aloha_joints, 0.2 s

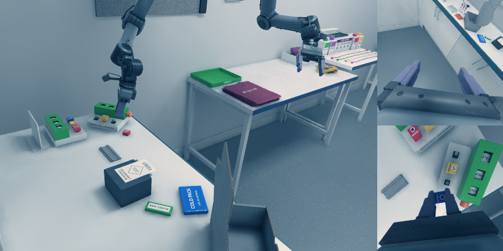R joints -19 25 15 93 -44 -73 -52, 296 -492 1019, 0 -28 -96, -100 4 -1, 25. L joints -37 18 37 126 -58 -19 -139, 347 367 1219, 73 -28 -63, -28 -95 10, 94. Torso joints 783. Base. Camera 1454 -532 1613, -83 26 -49, 25 96 8
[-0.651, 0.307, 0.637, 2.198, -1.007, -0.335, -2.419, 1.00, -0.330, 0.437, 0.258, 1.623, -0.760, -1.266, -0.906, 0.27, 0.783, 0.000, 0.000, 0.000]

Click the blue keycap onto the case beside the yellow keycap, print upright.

[-0.651, 0.307, 0.637, 2.198, -1.008, -0.335, -2.419, 1.00, -0.301, 0.380, 0.313, 1.605, -0.710, -1.404, -0.802, 0.00, 0.783, 0.000, 0.000, 0.000]
